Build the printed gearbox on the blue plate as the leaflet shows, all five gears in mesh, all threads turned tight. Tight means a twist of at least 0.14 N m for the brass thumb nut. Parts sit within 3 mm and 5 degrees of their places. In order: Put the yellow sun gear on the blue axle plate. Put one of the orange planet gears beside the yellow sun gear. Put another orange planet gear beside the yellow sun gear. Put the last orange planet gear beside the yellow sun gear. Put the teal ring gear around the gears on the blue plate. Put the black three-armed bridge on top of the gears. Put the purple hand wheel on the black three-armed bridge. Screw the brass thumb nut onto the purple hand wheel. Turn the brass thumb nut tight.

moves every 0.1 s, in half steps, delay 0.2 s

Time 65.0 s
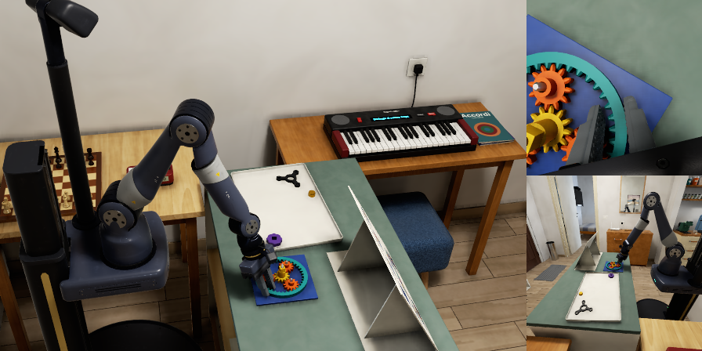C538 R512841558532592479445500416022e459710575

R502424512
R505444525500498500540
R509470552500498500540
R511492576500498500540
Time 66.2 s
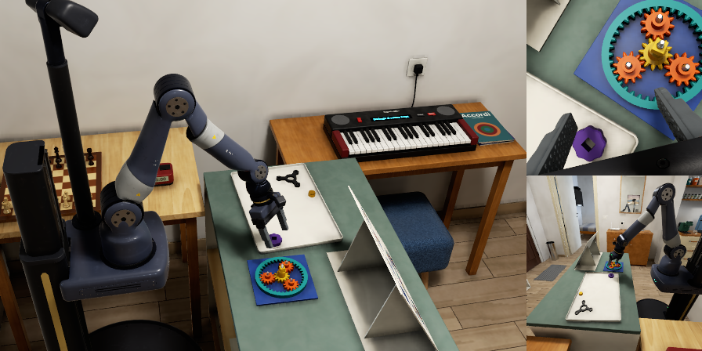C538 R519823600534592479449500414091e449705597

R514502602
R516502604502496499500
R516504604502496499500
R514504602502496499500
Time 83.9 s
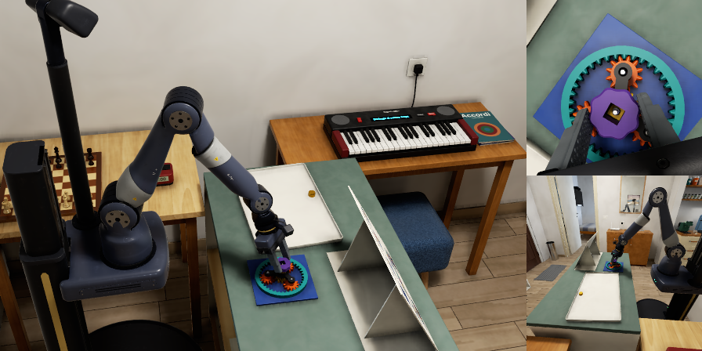C538 R522829572534593483455501411048e454706582

R500508500
R499508498
R497510500
R497510500
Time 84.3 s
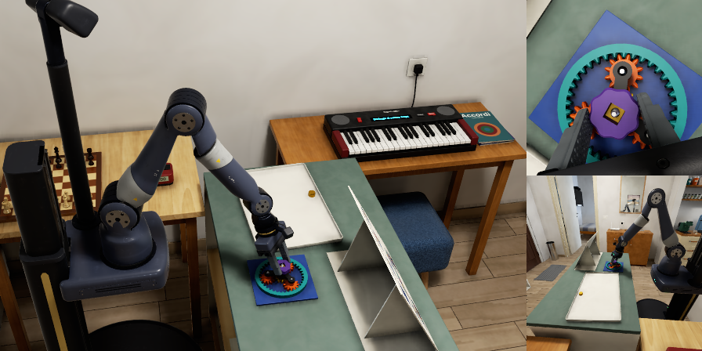C538 R522832572534593483455501411048e456708582

hold
R499498498
hold
hold
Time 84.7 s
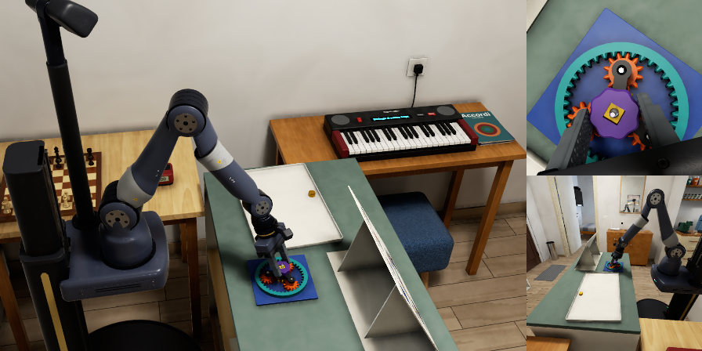C538 R522833572534592483455500411048e457708582

R500500500
hold
hold
R499500498500500500510
R499500498500500500506
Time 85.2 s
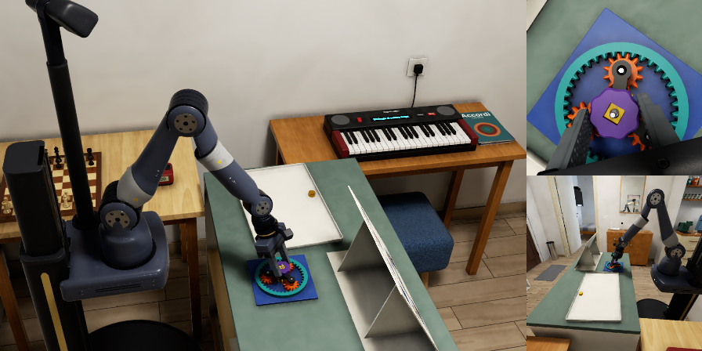C538 R522833572534593483455500411048e457708582

hold
R498498501
hold
hold
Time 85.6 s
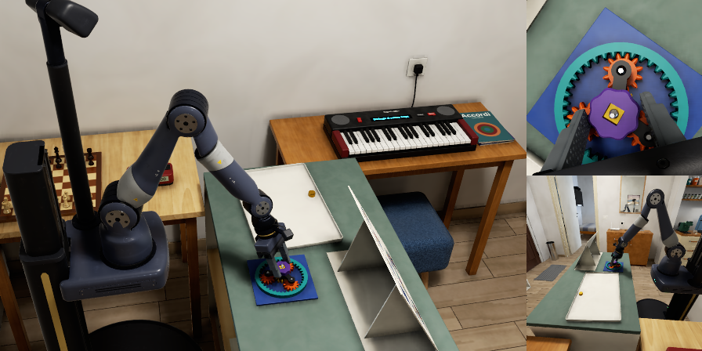C538 R522833572534593483455500411054e457708582

hold
R499484498
R500468500
R502454506
R504448517500496500500
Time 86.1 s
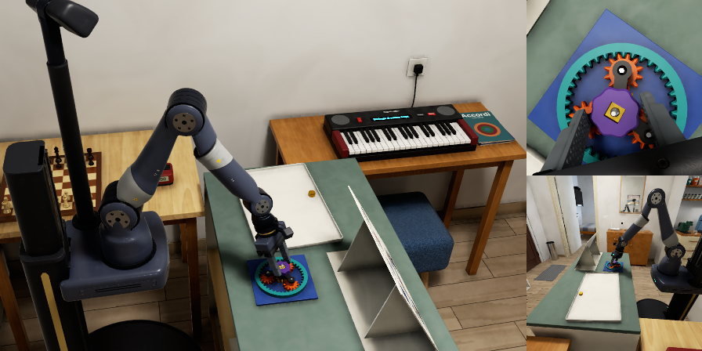C538 R522830572534593483455500411054e454706582

R510464541501492504500
R518488566502490509490
R524502586500486510500
R526504598502484512500
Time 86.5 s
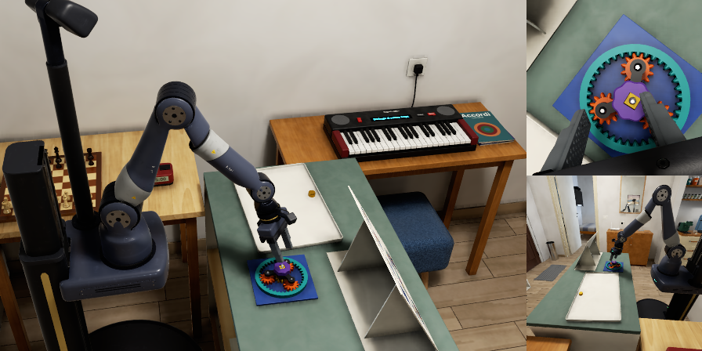C538 R524822581532594485460500409050e451704586

R527506602502482512500
R526506601502482512500
R526506601503482510500
R527504602503484510500
